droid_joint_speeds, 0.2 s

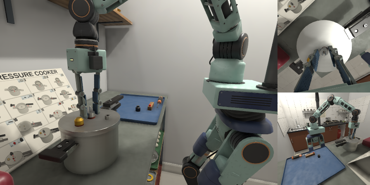R joints -57 46 -32 83 27 58 41, 494 337 964, 1 0 -100, -39 -92 0, 33. Torso joints 402. Base. Camera 235 719 1124, 25 -94 -23, -97 -26 2

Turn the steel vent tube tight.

[0.30, -0.10, 0.50, -0.03, -0.46, -0.07, -1.87, 0.76, 0.000, 0.000, 0.000, 0.00]
